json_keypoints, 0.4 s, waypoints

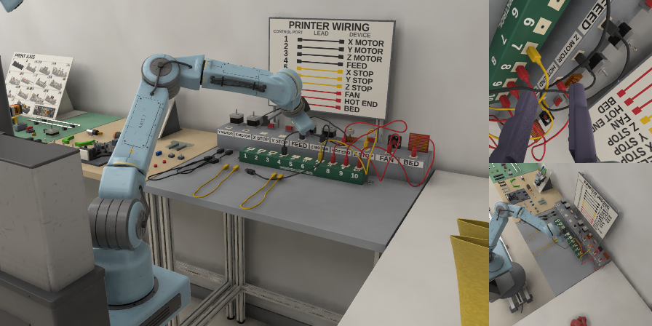R 669 -172 1016, 69 4 -72, 46 75 47, 32. Base. Camera -642 -770 1419, 80 49 -34, 52 -86 -1
{"arm": {"points": [586.4, -176.8, 1103.1, 657.4, -191.9, 1004.2, 681.0, -152.9, 1028.6]}, "base": [0.0, 0.0, 0.000]}

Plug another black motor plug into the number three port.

{"arm": {"points": [490.5, -170.8, 1101.2, 556.0, -163.7, 997.6, 592.7, -161.2, 1033.9]}, "base": [-0.1, 0.0, 0.000]}
